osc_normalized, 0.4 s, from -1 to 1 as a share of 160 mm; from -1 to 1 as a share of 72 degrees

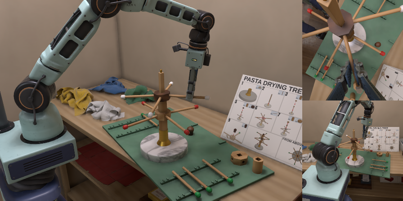R 553 -141 268, -9 11 -99, 77 64 0, 8. Base. Camera -174 -966 700, 51 77 -38, 82 -57 -5

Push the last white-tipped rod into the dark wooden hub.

[-0.054, 0.068, -0.002, 0.000, 0.000, 0.000, 1.00, 0.000, 0.000, 0.000]
